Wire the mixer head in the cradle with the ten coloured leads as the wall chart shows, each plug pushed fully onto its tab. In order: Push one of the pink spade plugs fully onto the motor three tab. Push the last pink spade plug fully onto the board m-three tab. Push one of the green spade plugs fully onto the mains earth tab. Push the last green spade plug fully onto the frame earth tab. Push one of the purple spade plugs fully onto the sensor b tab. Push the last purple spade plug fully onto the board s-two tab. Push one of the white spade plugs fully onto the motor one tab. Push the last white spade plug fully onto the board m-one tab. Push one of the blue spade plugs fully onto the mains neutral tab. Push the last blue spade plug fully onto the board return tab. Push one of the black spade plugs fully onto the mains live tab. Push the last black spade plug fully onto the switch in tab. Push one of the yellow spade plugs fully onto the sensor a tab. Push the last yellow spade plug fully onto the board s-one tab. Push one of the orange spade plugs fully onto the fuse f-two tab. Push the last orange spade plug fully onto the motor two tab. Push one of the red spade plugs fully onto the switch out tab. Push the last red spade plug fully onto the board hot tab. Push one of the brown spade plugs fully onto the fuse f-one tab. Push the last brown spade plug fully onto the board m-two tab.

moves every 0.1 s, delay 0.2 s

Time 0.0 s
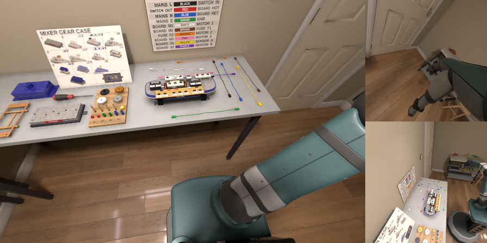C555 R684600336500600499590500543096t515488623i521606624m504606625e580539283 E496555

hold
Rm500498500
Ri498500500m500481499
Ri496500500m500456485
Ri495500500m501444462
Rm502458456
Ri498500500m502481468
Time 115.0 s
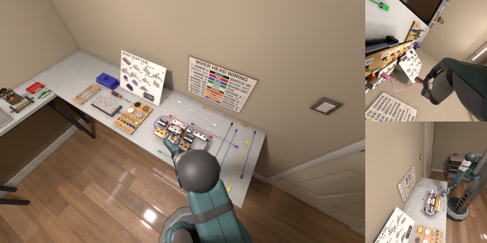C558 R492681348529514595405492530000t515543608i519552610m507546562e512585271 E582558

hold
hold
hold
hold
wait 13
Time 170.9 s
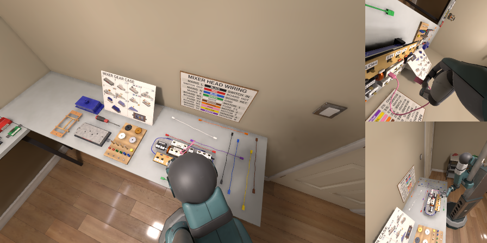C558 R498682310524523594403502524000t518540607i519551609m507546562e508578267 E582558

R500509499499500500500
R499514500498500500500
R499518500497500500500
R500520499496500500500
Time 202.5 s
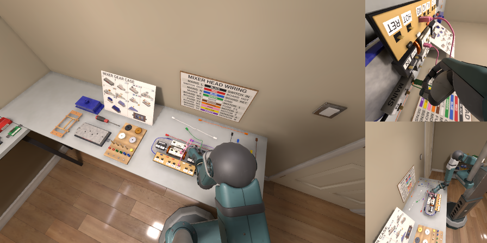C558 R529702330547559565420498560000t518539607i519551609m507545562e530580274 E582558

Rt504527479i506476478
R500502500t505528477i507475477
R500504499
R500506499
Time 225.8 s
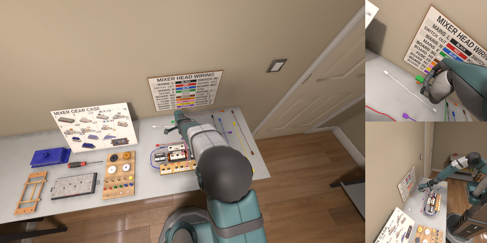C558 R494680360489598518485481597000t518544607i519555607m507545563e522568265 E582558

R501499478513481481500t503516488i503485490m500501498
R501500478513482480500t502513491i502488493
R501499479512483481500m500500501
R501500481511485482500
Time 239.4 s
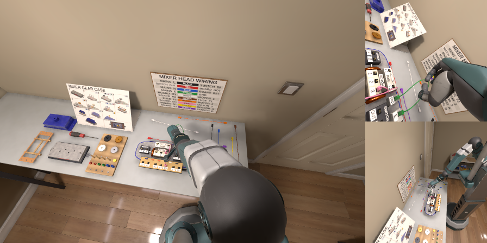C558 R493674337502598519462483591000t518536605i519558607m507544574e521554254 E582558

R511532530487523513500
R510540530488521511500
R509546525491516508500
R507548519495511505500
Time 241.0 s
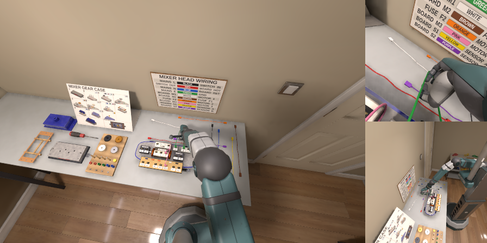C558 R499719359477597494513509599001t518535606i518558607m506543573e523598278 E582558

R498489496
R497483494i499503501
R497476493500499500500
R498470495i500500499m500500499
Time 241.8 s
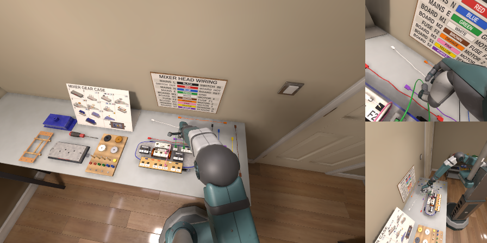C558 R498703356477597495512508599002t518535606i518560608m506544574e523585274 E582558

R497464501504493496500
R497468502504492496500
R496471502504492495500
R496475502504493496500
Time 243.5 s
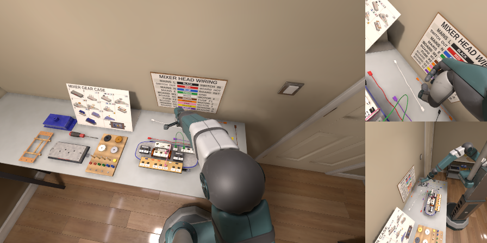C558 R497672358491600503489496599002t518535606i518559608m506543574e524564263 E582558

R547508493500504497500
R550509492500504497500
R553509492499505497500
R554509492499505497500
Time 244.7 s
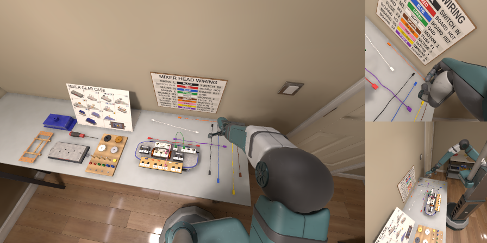C558 R557683349504600501509499600002t518535606i518559608m506543574e549563264 E582558

R533539495500504499500
R524544496500503499500
R515543497500502499500
R510539498
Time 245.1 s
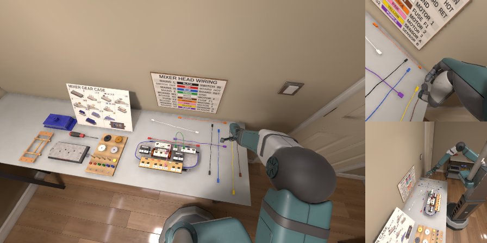C558 R575696347506600499517500599002t518535606i518559608m506543574e558572268 E582558

R507533498500501500500
R506527499
R504519499501501500500
R503513499
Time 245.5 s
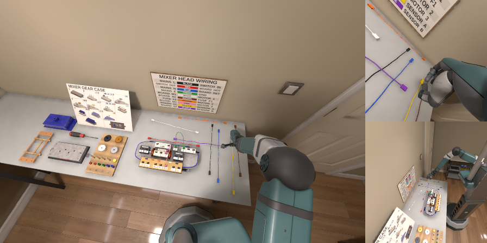C558 R580713346507600498519501598002t518535606i518559608m506543574e562585273 E582558

R502506499
hold
R500500500
R499500500
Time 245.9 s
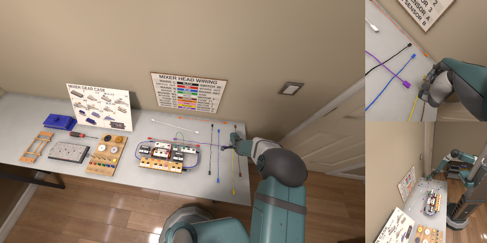C558 R581719346507600499520500598002t518535606i518559608m506543574e563590274 E582558

hold
R495503501500499500500
R490508501500498500500
R485513502500497500500
R482516503500497500500
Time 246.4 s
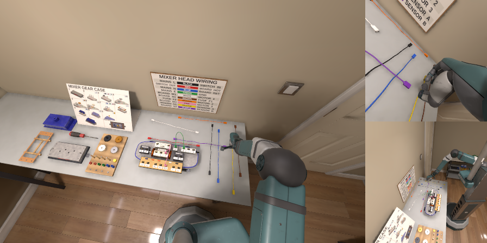C558 R580719346507600499519500598002t518535606i518559608m506543574e562591275 E582558

R481518502500497500500
R484518502500497500500
R489517501
R494516501500499500500
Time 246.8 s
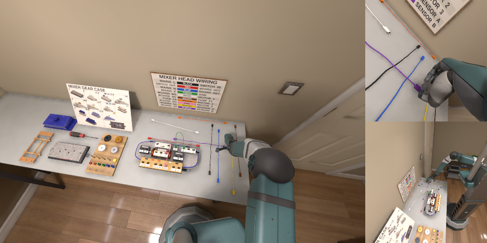C558 R574726347507600499515500599002t518535606i518559608m506543574e559596277 E582558

R497512501
R499509499
R501504499
R502502499
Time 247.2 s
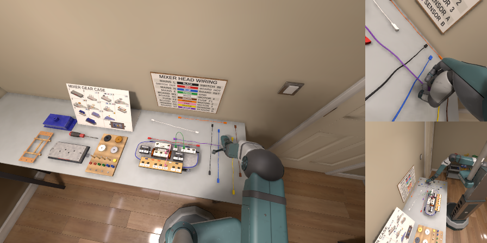C558 R570733347507600499513500599002t518535606i518559608m506543574e558603278 E582558

R504501499
R505501499
hold
R501501499500500500500
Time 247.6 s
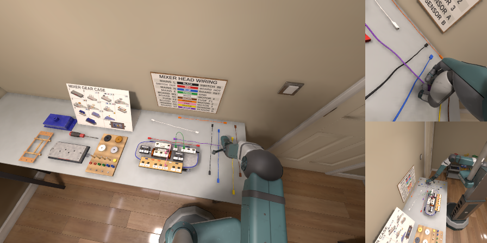C558 R571734347507600499513500599001t518535606i518559607m506543574e558603278 E582558

R500501499i500501501
R499501499
Rt499504500i500496501
hold
R499501500t500504500i501495500
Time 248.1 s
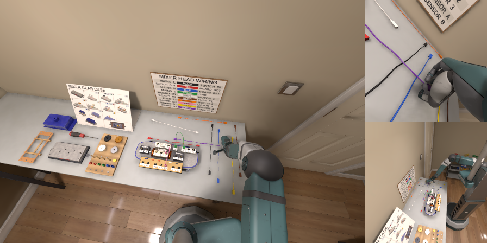C558 R571734347507600499513500599001t518535606i518559608m506543574e558603278 E582558

Ri500495500
Ri500495500
Rt500503500i500495499
Rt500504500i501495499
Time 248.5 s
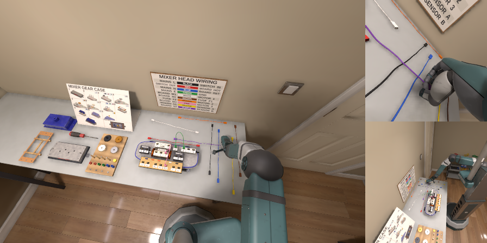C558 R571733347507600499513500599000t518539606i519554608m506543574e558603278 E582558

Ri501495499
Rt501504497i501495497
Rt502516489i503485489m500500498
Rt504525481i505478481m500500497
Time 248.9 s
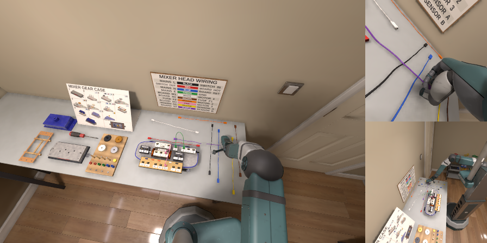C558 R571733348507600500513500599000t518540608i519552609m506543574e558603278 E582558

Rt505527478i506476478m500500497
Rt505526479m500500497
R501501499i506476479m500500497
Rm500500497
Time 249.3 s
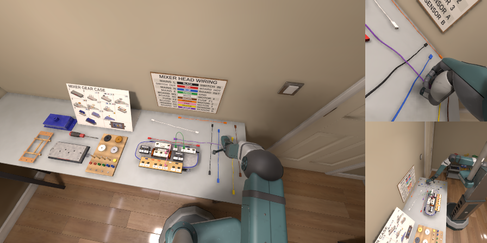C558 R571733347507600499513500599000t518542606i519552608m506543571e558603278 E582558

Rm500500497
Rm500500497
Rm500500497
R501500499m500500497
R501495499m500501498
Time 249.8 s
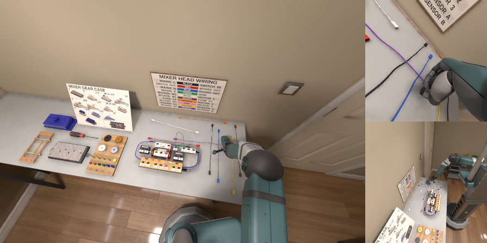C558 R571733347507600499513500599000t518542606i519551608m506543567e558603278 E582558

R500487499m500501498
R499479500t504522483i505478482
R497474501500499500500t503519486i504481485m500501497
R495474501t503516490i504484489
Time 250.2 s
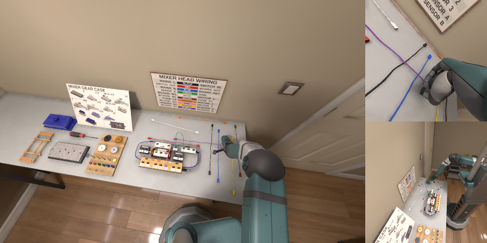C558 R571731347507600499513500599000t518542606i519551608m506544564e558601278 E582558

R495476501t502513492i503487491m500501498
R496480501500499500500m500501500
R496483501m500500501
R497487500
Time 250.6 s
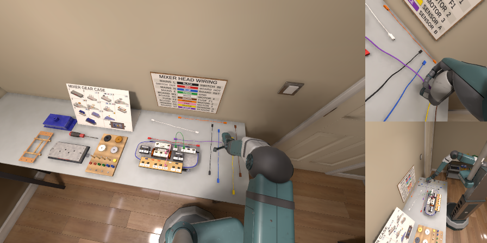C558 R570721347507600499512500599000t517540607i519552609m506545561e557591276 E582558

R498490500
R498495500m500500501
R499498500
hold
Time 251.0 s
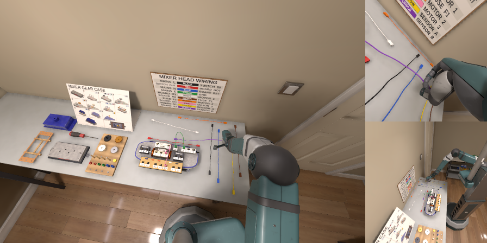C558 R569715348507600500511500599000t517540607i519552609m506545562e556586275 E582558

hold
R499491500
R499481500500499500500
R498469501
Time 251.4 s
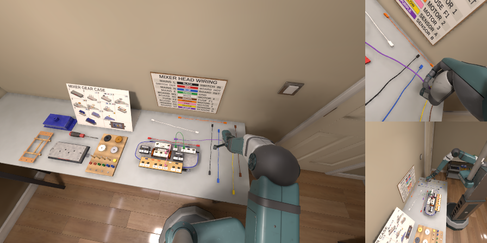C558 R568714347507600499511500599000t517540607i519552609m506545562e556586275 E582558

R496460501
R494454503499499500500
R493451505499498500500
R491450507500498500500
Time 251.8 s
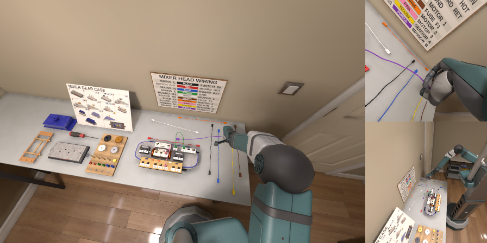C558 R567700348507600500510500599000t517540607i519552609m506545562e555576271 E582558

R488451508500498500500
R486452510500497500500
R484453512500497500500
R482456516499497500500
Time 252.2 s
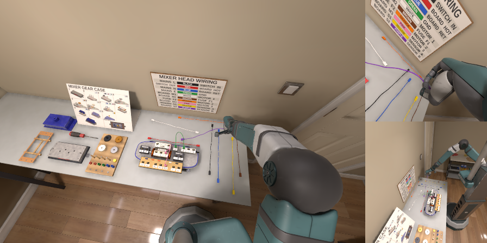C558 R563679351507600500507500600000t517540607i519552609m506545562e551563264 E582558

R478459521499496500500
R475465526500495500500
R471470529500495500500
R466476529500494500500
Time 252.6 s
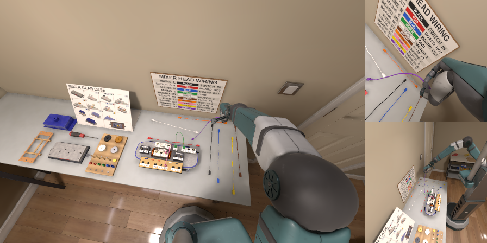C558 R555660359507600500501500600000t517540607i519552609m506545562e547557259 E582558

R462481528500493500500
R457487524501493500500
R453492519501493500500
R451496515500493500500
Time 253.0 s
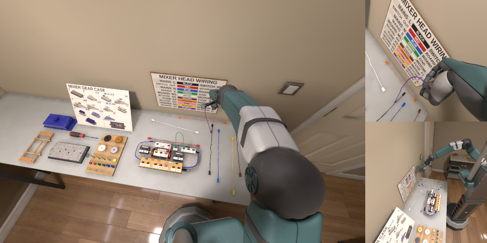C558 R540651371508600500492501600000t517540607i519552609m506545562e541560262 E582558

R449499513500492500500
R449501511501492500500
R449500509501493501500
R449500506500493501500
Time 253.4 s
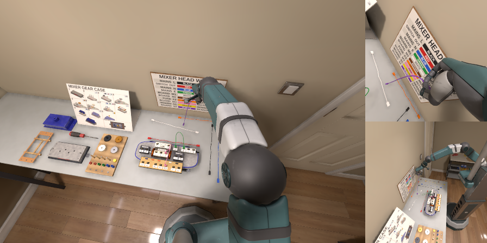C558 R519649378508600501481501598000t517540607i519552609m506545562e534566266 E582558

R449501504500493500500
R448501503500493500500
R447501501500493500500
R448502500501493500500
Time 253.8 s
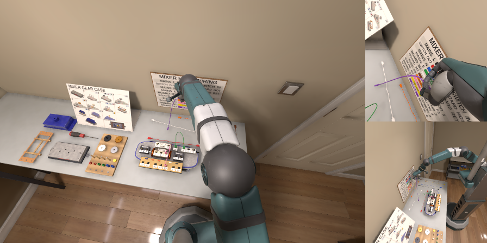C558 R498650380507600502470501596000t517540607i519552609m506545562e525573269 E582558

R451506500501493500500
R467519498
R486532496
R508539494500501501500
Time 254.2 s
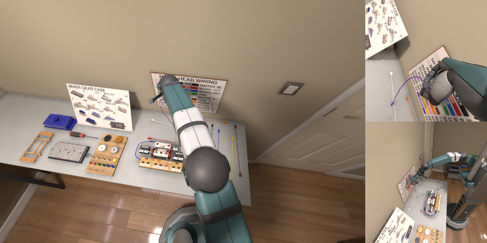C558 R478652381507600503461500592000t517540607i519552609m506545562e516581271 E582558

R524539493500503500500
R531539493500504500500
R531539493501504500500
R531540493501504500500
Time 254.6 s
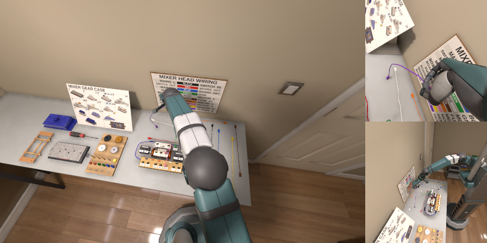C558 R482668378507600502463500593000t517540607i519552609m506545562e516584272 E582558

R532539494500505500500
R533539494500505500500
R534538494500505500500
R536537493500505500500
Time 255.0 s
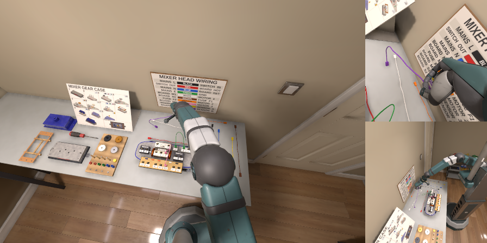C558 R496685376507600502469500595000t517540607i519552609m506545562e521586274 E582558

R537535493500505500500
R539533493500506500500
R539531493500506500500
R540532492500506500500
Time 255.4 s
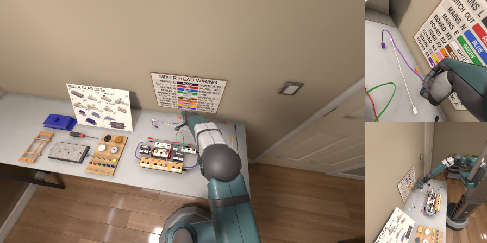C558 R510701373507600502477500597000t517540607i519552609m506545562e527591277 E582558

R541531493500506500500
R541530492500506500500
R540529493500506500500
R535528494500506500500
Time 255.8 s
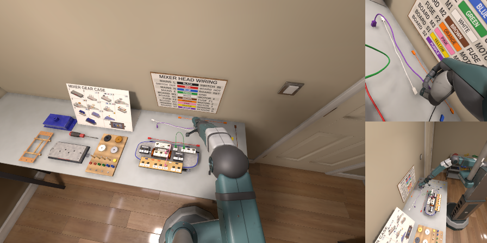C558 R527714370507600501486500599000t517540607i519552609m506545562e534598279 E582558

R530528494500505500500
R523525495500504500500
R518521497
R512516498501502500500
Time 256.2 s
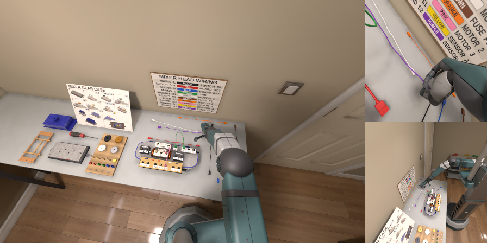C558 R541727367507600500494500600000t517540607i519552609m506545562e541606281 E582558

R507512498501501500500
R503507499
Rt502513491
Rt501505497i501496495m500500502
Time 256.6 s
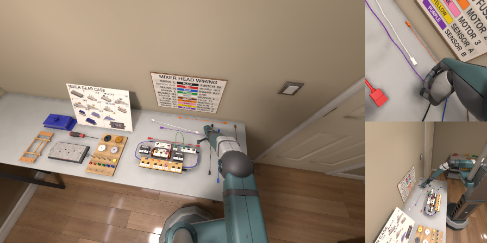C558 R545733366507600500496500600000t517540607i519552609m506545562e544612281 E582558

Rt498489501i498513500m500499507
Rt497478501i497525500m500499507
Rt498475502i497526501m500499509
Rt499482501i498518500
